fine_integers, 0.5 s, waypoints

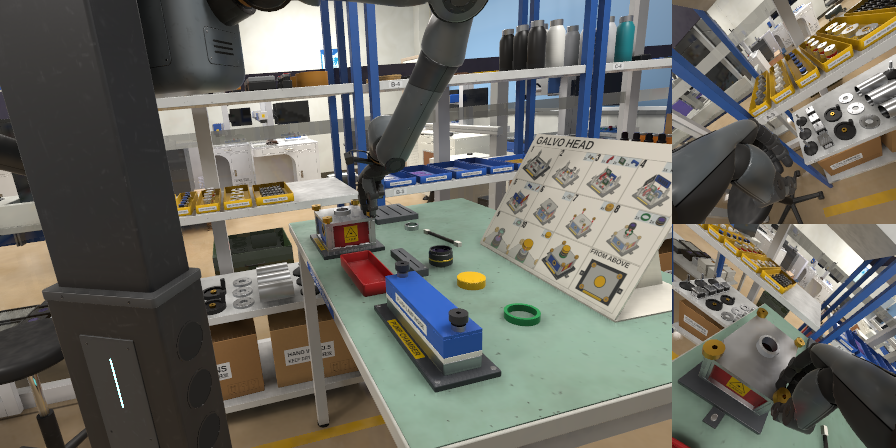R 431 -273 106, -1 -1 -100, 87 50 -1, 17, tips 16 30 123, 25 63 124, 6 64 124, -13 42 57. L 300 375 89, 0 -1 -100, -71 -70 1, 12, tips 16 -32 123, 25 -61 124, 6 -61 125, -13 -40 67. Base. Camera -588 -522 377, 91 31 -28, 30 -95 -8
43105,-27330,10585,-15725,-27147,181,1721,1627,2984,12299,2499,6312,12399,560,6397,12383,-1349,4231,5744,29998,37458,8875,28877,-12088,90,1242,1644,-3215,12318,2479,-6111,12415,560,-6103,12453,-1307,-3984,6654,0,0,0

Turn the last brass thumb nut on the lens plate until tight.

43453,-27133,10674,-27605,-14893,150,187,1950,4841,11753,2399,5509,12165,560,5591,12158,-1350,4239,5626,30078,37513,8791,28871,-12086,84,1207,1642,-3226,12318,2423,-6019,12418,560,-6109,12450,-1320,-3983,6664,1,-1,7
